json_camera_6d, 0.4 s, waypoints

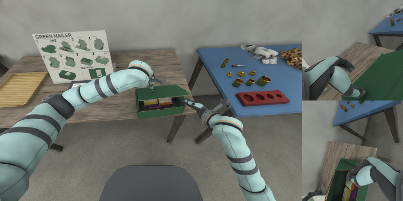R 164 -1 518, -76 -52 38, 42 6 91, 0, tips 11 41 102, 18 39 104, 2 42 104. L 8 -84 558, 21 49 85, -1 87 -50, 55, tips 13 -6 104, 18 -73 105, 3 -73 105. Base. Head 0 46. Camera 1343, 0 -58 -81
{"right": {"position": [0.164, -0.001, 0.518], "rotation": [0.497, -0.851, -0.173, 0.416, 0.059, 0.907], "gripper": 0.000, "thumb": [0.011, 0.041, 0.102], "index": [0.018, 0.039, 0.104], "middle": [0.002, 0.042, 0.104]}, "left": {"position": [0.008, -0.084, 0.558], "rotation": [0.978, -0.100, -0.186, -0.006, 0.866, -0.500], "gripper": 0.055, "thumb": [0.013, -0.006, 0.104], "index": [0.018, -0.073, 0.105], "middle": [0.003, -0.073, 0.105]}, "base": [0.000, 0.000, 0.000], "head": [-0.001, 0.804]}

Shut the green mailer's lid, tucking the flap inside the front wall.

{"right": {"position": [0.151, 0.003, 0.518], "rotation": [0.590, -0.804, 0.075, 0.158, 0.206, 0.966], "gripper": 0.000, "thumb": [0.012, 0.038, 0.103], "index": [0.019, 0.040, 0.105], "middle": [0.003, 0.042, 0.105]}, "left": {"position": [0.008, -0.084, 0.558], "rotation": [0.978, -0.100, -0.186, -0.006, 0.866, -0.500], "gripper": 0.055, "thumb": [0.013, -0.006, 0.105], "index": [0.018, -0.074, 0.105], "middle": [0.004, -0.073, 0.106]}, "base": [0.000, 0.000, 0.000], "head": [0.000, 0.803]}
